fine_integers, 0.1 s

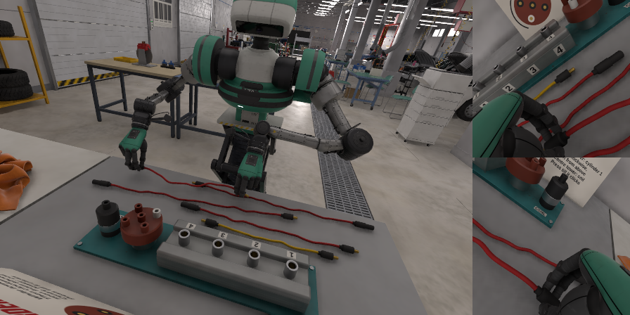R 378 -323 50, 0 7 -100, 100 5 0, 12, tips 15 34 123, 21 62 125, 3 60 124, -10 42 56, -22 41 51. L 365 68 50, 1 -4 -100, -100 -4 -1, 12, tips 15 -33 124, 24 -60 125, 5 -60 125, -10 -42 56, -22 -41 51. Base. Camera 989 176 523, -86 -19 -48, -28 95 11
37845,-32272,4952,-21357,-22359,-702,1190,1484,3439,12336,2146,6219,12495,340,6038,12437,-985,4193,5635,-2181,4118,5139,36541,6832,4995,22435,-21653,613,1230,1533,-3272,12392,2380,-5979,12525,545,-6024,12471,-1014,-4170,5632,-2181,-4146,5114,0,0,0

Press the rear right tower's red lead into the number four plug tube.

37829,-31950,6653,-20586,-21548,-2050,0,1891,7238,10237,2018,4129,11654,506,4073,11362,-1065,4260,5565,-2171,4186,5067,36659,6491,6795,21646,-20874,2194,39,1733,-6172,11192,2155,-4670,12031,516,-4759,11900,-1019,-4350,5554,-2121,-4085,5124,8,-20,-3
